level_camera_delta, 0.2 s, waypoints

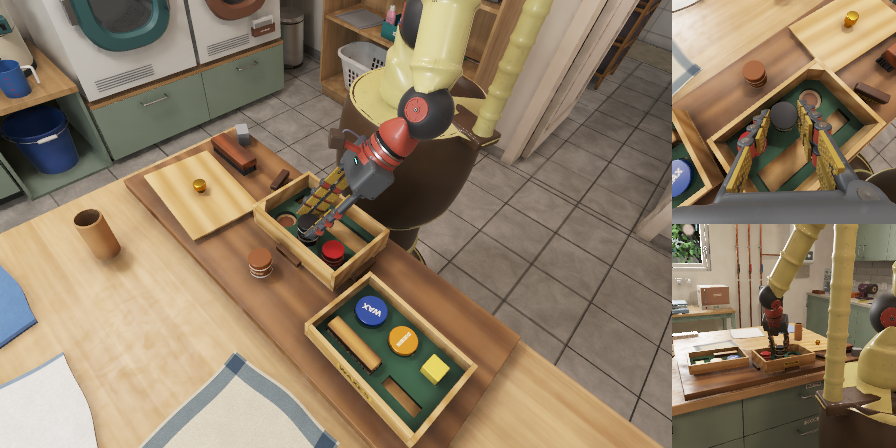R -2 533 469, -57 82 -9, -15 0 99, 41. Camera 1505, 6 76 65, 100 -8 0

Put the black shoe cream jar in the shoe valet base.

R500510499500500500491
